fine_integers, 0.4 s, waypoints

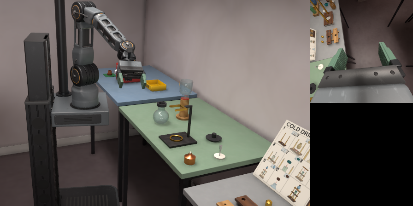R 252 -422 1166, 6 -85 -52, -99 -11 8, 84. Base. Camera 76 -1723 1578, 19 92 -35, 98 -19 5
25244,-42161,116562,17156,-14618,8891,8400,0,0,0

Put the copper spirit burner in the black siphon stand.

33194,-43433,111073,21505,-11831,10682,8400,0,0,-1
